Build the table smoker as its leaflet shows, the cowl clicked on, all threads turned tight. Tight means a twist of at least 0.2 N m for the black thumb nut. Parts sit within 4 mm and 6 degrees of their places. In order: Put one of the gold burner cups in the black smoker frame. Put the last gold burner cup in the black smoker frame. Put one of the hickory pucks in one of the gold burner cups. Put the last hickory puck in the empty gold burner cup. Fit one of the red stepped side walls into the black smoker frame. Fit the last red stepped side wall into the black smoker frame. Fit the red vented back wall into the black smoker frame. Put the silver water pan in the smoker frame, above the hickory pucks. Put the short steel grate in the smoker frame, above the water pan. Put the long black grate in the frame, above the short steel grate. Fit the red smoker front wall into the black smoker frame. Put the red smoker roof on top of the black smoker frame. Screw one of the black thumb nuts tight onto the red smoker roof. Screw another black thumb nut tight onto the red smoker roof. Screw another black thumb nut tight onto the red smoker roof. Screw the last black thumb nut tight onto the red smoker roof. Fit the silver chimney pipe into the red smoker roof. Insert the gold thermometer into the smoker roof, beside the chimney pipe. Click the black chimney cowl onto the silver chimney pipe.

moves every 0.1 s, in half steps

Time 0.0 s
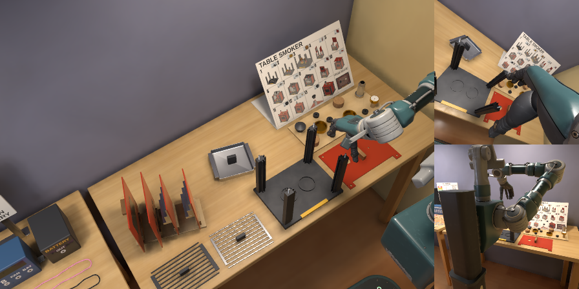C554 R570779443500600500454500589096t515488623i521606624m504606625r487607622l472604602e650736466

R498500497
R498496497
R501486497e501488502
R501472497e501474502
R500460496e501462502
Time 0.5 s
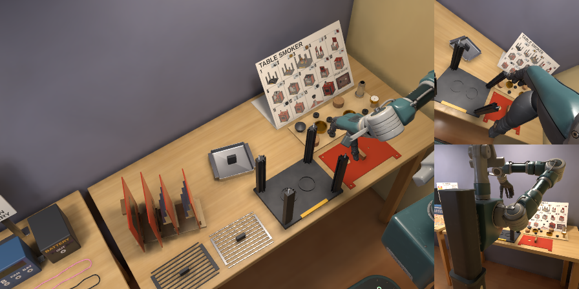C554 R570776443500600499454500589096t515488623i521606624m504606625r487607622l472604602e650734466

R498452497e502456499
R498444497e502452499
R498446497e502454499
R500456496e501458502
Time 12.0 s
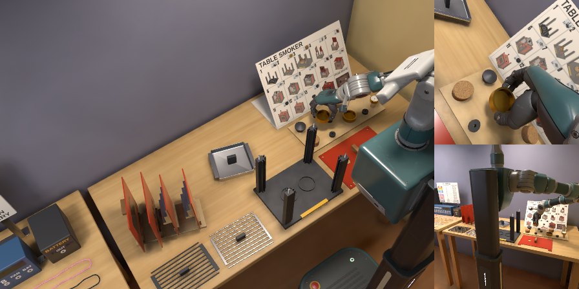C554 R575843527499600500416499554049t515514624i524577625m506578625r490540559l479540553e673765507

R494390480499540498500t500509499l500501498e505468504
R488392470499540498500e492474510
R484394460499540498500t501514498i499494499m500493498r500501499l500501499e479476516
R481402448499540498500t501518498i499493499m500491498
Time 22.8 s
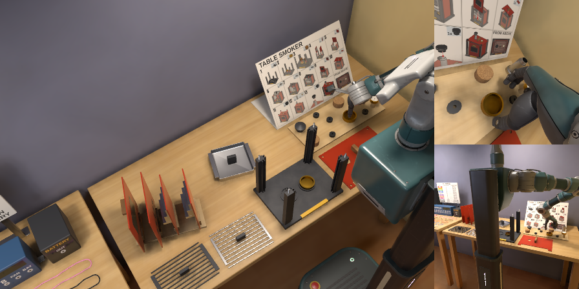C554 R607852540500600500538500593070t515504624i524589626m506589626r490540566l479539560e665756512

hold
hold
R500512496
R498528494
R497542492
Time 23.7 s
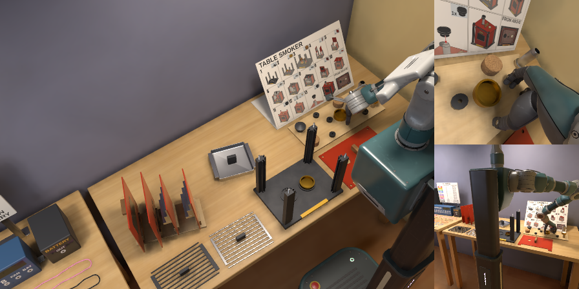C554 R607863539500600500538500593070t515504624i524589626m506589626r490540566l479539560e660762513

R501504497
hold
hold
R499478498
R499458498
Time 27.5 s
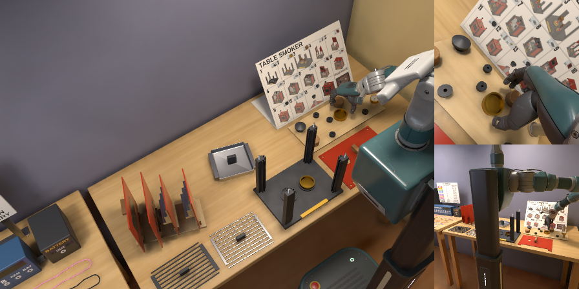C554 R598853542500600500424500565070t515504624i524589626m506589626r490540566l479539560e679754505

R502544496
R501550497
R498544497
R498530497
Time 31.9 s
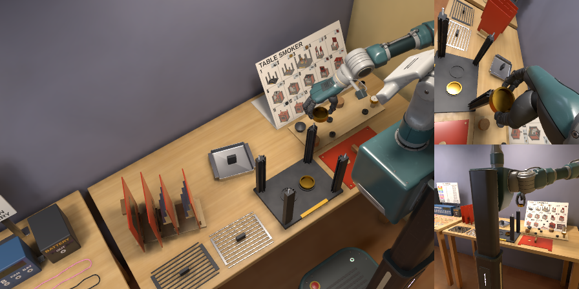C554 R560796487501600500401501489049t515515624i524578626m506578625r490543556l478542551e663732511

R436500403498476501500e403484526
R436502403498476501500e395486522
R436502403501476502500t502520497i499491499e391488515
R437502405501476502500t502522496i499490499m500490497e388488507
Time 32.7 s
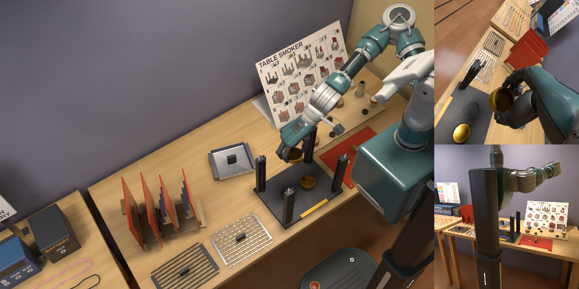C554 R535802451501600500410500457049t515515624i524578625m506578625r490543556l478542551e616729515

R492600484e464572504
R501610497499500503500e485584507
R502612499e492590505
R501612497t501521497m500490498
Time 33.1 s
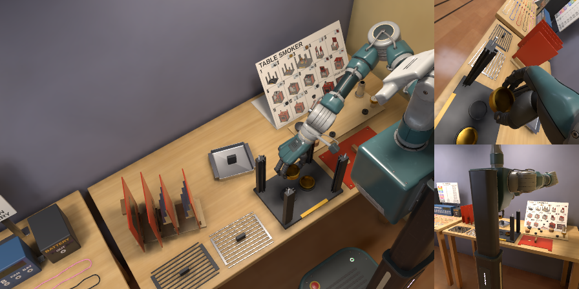C554 R535825451500600500410500456049t515515624i524578625m506578625r490543556l478542551e611746516

R500610496
R498608497
R499598498
R501584497t501519497i498491499m500490498
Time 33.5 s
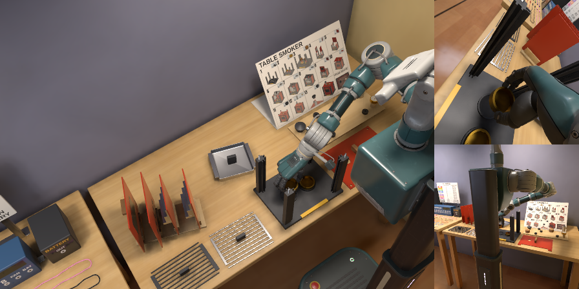C554 R535847451500600500410500456049t515515625i524578625m506578625r490543556l478542551e610765514

R501562497
R499542498t501518497m500491498
R499524498i499491499
R499510498
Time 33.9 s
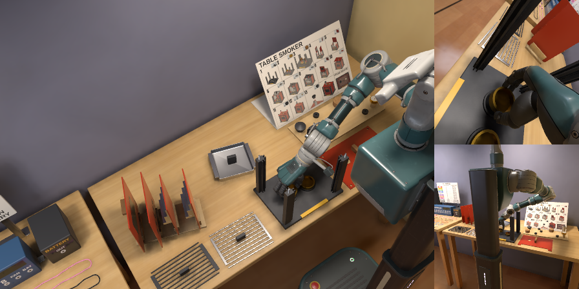C554 R535856451500600500410500456049t515515624i524579625m506578625r490543556l478542551e611772512

hold
hold
R501508497e498498501
R502518499
R500520500
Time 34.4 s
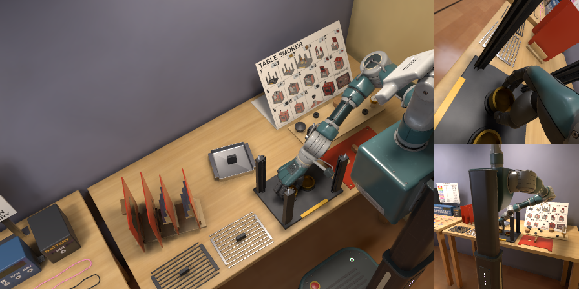C554 R535857451500600500410500456049t515515624i524579625m506578625r490543556l478542551e611773512

R499516498
R496510498
R496508498
R497510499
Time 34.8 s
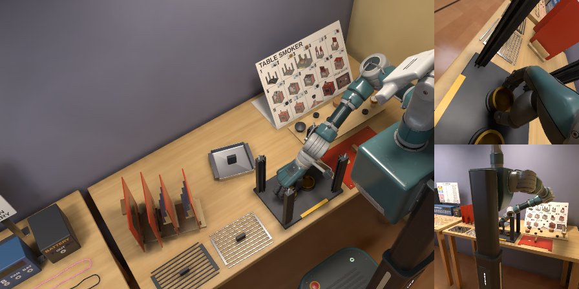C554 R534860451500600500410500456049t515515624i524579625m506578625r490543556l478542551e610775511

R499510498
R501506497
hold
hold
Rt500510499i499495500m500495499
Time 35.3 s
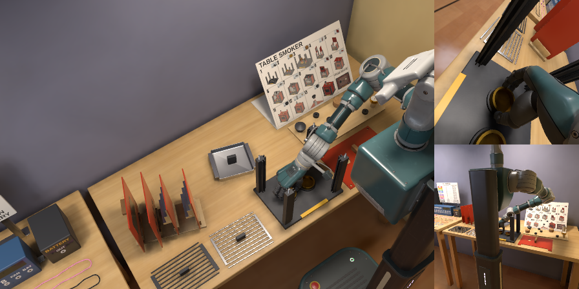C554 R534862451500600500410500456049t515515624i524579625m506578625r490543556l478542551e610776511

R501498497t501500500i500499500m500499500
Rt500499500i500501500m500501500
R499496498t500499500i500502500m500502500
Rt500499500i500503500m500503500
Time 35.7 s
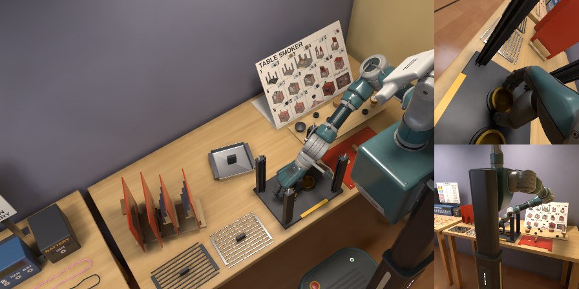C554 R534861451500600500410500456053t516512625i524581626m506580625r490543556l478542551e610776511

R498496497t500498500i500503500m500503500
Rt500492500i500508500m500508500r500498503l501498502
R501494497m500508500r500497504l500499503
R501476497r500499505l501498506
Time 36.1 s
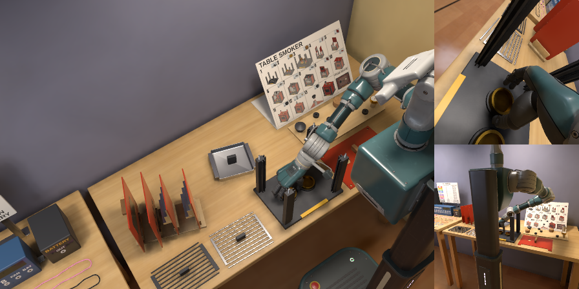C554 R534860451500600500410500456068t516505625i524588626m506588625r490541559l478540554e610775511

R501454497r500499503
R501428497l500500503
R499408498t499500500r500500502l500500502e497426518
R499392498r500500502l500500502e496412517
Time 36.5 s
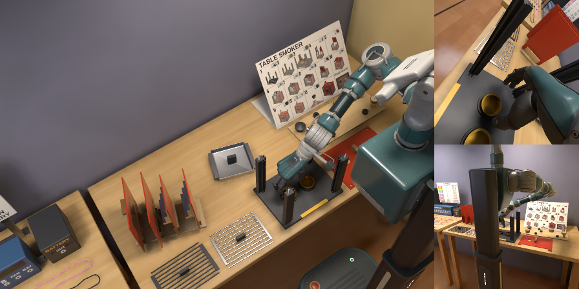C554 R534844451499600500410500456070t515504625i524589626m506590625r490540562l478540558e611766514

R501388497e500404514
R501384497r500500502
R501384497r500500502
R500384496r500500502
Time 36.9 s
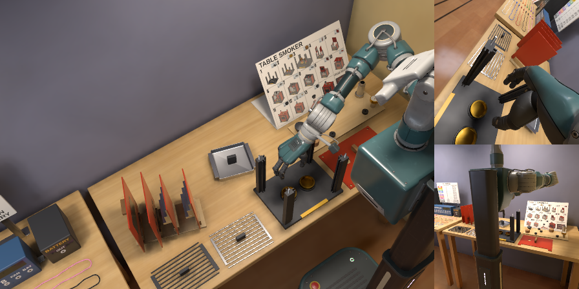C554 R534819451499600500410499456070t515504625i524589626m506590625r490540565l478539559e611746516

R502390499
R509410514501510497500e527422494
R517434527499520498500
R527466542500530500500
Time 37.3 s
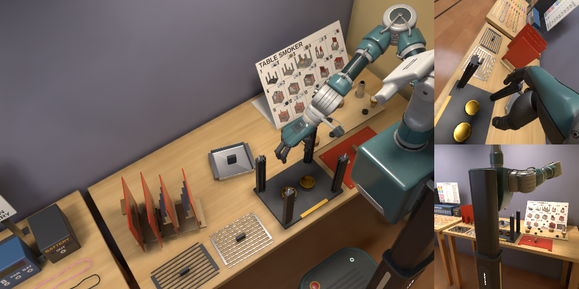C554 R537802455500600500406499465070t515504625i524589626m506590625r490540566l478539559e617730515

R534490554500536500500
R535500558500540500500
R535500558500540500500
R534500557502540499500e559504500
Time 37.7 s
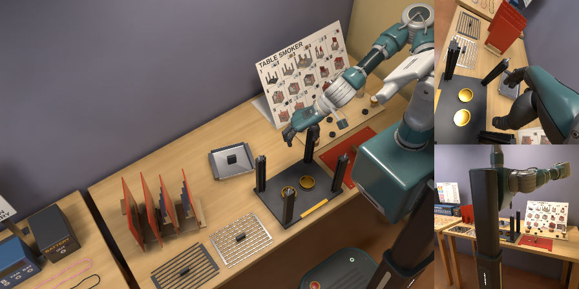C554 R545802468499600499400499493070t515504625i524589626m506590625r490540566l478539559e632732517

R534500557502540499500
R535500558502540499500
R535500558500540500500
R535500558500540500500
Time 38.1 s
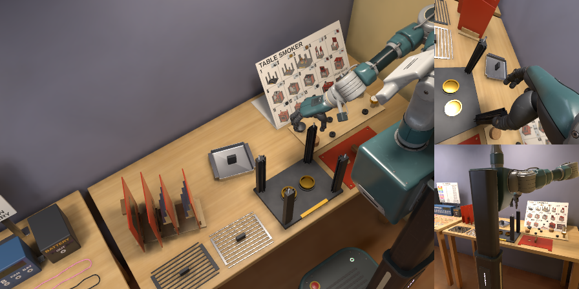C554 R552802481499600500403499522070t515504625i524589626m506590625r490540566l478539559e644734517

R535500558501540497500
R535500558501540497500e546500490
R534498557502540499500
R534498557502540499500
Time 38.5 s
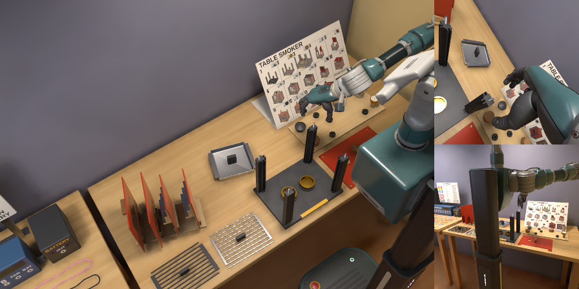C554 R560802494500600500413500550070t515504625i524589626m506590625r490540566l478539559e654735515

R535500558502540499500
R536500560500540500500
R535500558500540500500
R535500558502540499500e527502490
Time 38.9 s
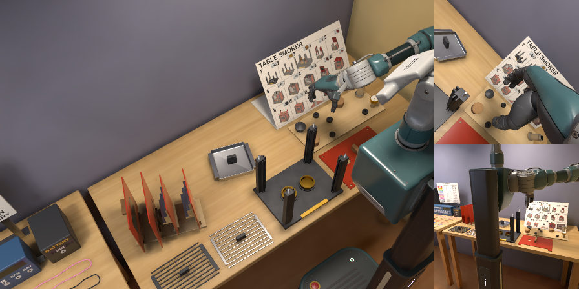C554 R568802506500600499431500573070t515504625i524589626m506590625r490540566l478539559e662737513

R535500558502540499500e524498489
R535500558502540499500
R536502557500540500500
R535504558500540500500
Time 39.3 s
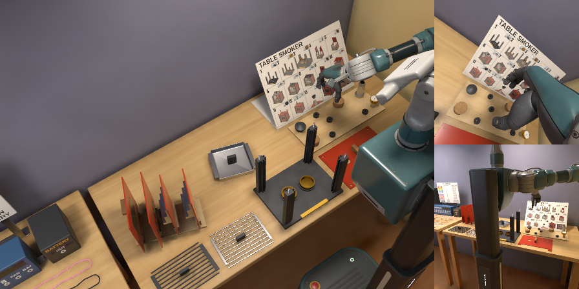C554 R576802519500600499455500589070t515504625i524589626m506590625r490540566l478539559e667737511

R534506557502540499500
R534510557502540499500
R534512557502540499500e506506498
R534516557500540500500e497502499
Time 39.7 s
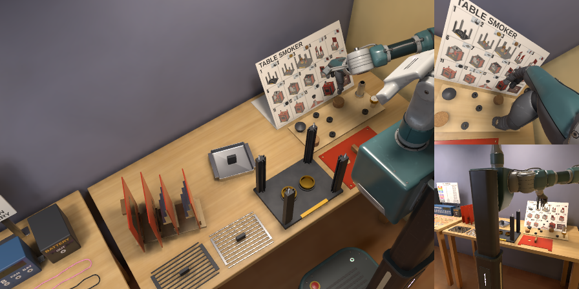C554 R583805532500600500483500598070t515504625i524589626m506590625r490540566l478539559e669739510

R533520555500540500500
R532526553502540499500
R530530552502540499500
R528536548502540499500
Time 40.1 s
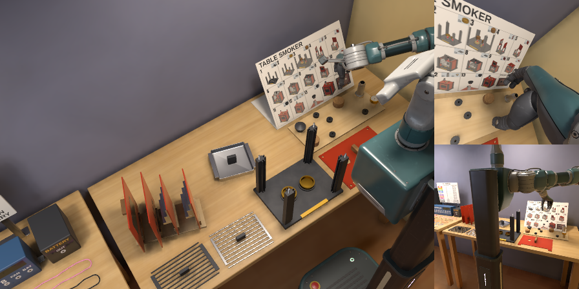C554 R590811544500600500512500599070t515504625i524589626m506590625r490540566l478539559e667741511

R526540545500540500500
R526546541500540500500
R524550537500540500500e470516512
R520556532502540499500
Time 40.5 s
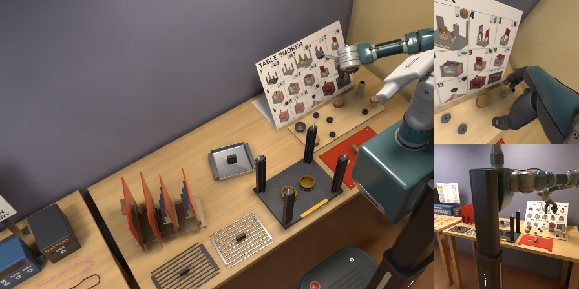C554 R595821553500600499540501592070t515504625i524589626m506590625r490540566l478539559e663745513

R515558528502540499500
R513564520500540500500
R510566515500540500500
R507566507500540500500
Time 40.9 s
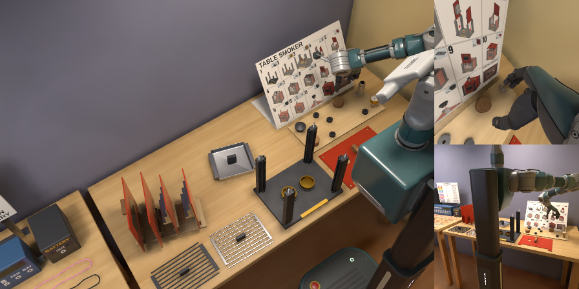C554 R598835557500600499565500576070t515504625i524589626m506590625r490540566l478539559e655751516

R503564505500538500500e453538508
R501560502502530499500e457532506
R502554499502522499500
R501532497
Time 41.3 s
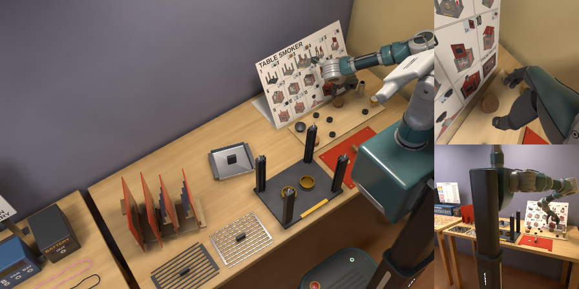C554 R599847558500600500579500562070t515504625i524589626m506590625r490540566l478539559e647758517

hold
hold
R501498497500500500500
R499500498
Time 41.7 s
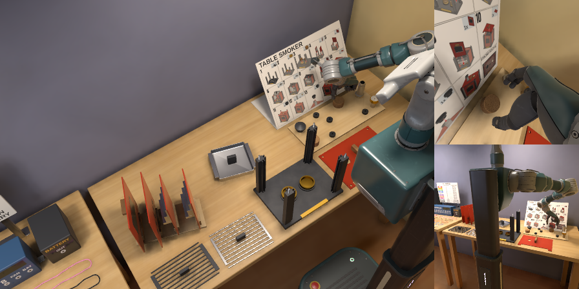C554 R599848558500600500579500561070t515504625i524589626m506590625r490540566l478539559e646759517

R499508498
R499516498
R501512497
hold
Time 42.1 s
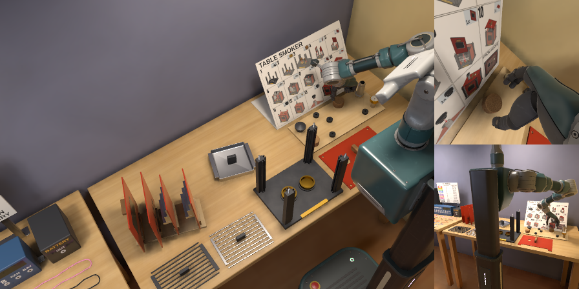C554 R599850558500600500579500561070t515504625i524589626m506590625r490540566l478539559e645760517

hold
R498512497t500501500i500498500m500497500
R496526498t500503500m500498500
R496540498t501515500i499493500m500493499r500500498l501500499
R497542499t501500500i499500500m500499500r500500501l501500500
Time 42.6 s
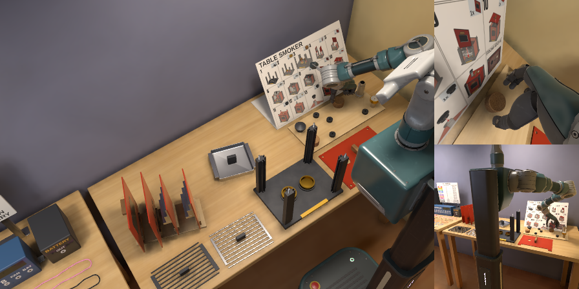C554 R598855558500600500579500562063t515509625i524586626m506586625r490540565l479539559e644763517

R501538497t501511499i499494499m500493499r500500499l500500499
R500526496t500494500i500502500m500502501r500500501l500500501e487512499
R500512496m500502500
Rt499493500
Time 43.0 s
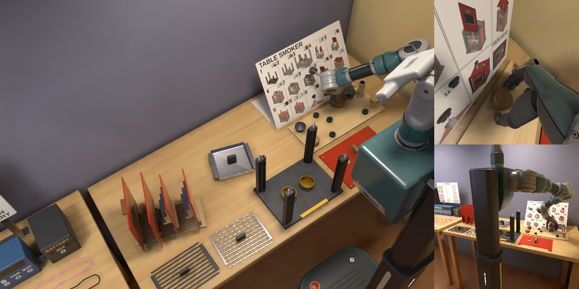C554 R598861558500600500579500562060t515510625i523585625m506585625r490540566l479539559e641766516

R501500497
hold
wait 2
Rt500506500i500495500m500494500
Rt500511500i500490500m500489500
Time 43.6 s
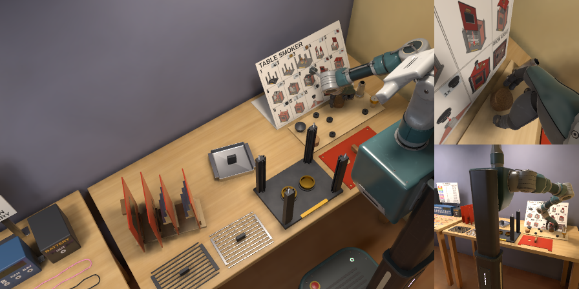C554 R599861558500600500579500562059t515510625i523583626m506583625r490540566l479539560e641766516

Rt500512500i500489500m500488500
Rt500511500i500489500m500490500
Rt501508499i500495499m500496499r500500499l500500499
Rt502522495i499490498m500490497r500500497l500500497
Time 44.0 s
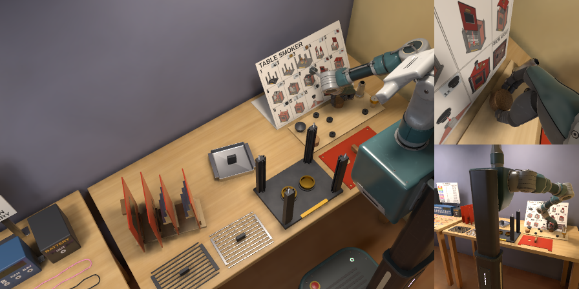C554 R599861558500600500579500562041t515519625i524574625m506574625r490540565l479539559e641766516

Rt504537487i498483495m500484494
Rt503538486i498481495m500482494r500500497
R499488498t503538486i498478494m500480493r500500497l501501498
R499470498t503535488i498479495l501501498
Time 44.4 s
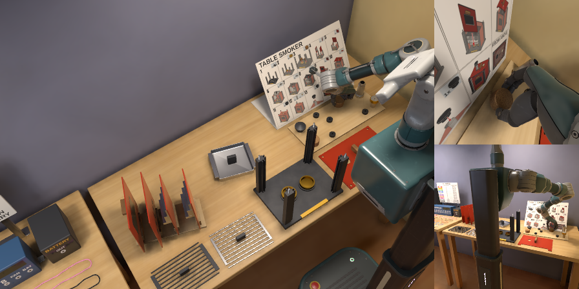C554 R598860558500600500579500562038t515521624i524574625m506574625r491540561l479540556e641766516

R499448498500496500500t502531490i498481496m499482495r500500497l501501498
R501428497500490500500t502527492i498485497m499486496r500500497l500500498
R500410496500482500500t501522494i498488497m500489497l500500498e537448502
R500396496500474500500t501517496i499490498m501491497r499501497l500500498e547438499
